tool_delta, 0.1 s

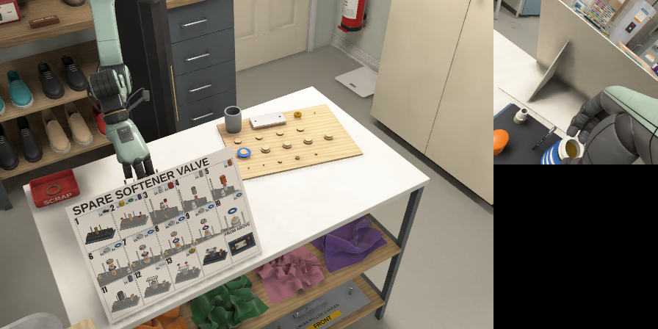R -294 901 979, 0 100 0, 47 0 -88, 30, tips 19 30 148, 31 79 150, 8 81 150, -13 51 67. Base. Camera 1042, -1 66 75, 100 1 0

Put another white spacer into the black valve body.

R500500504500500500486t502521494i498491498m499490497r500499501 B500500500
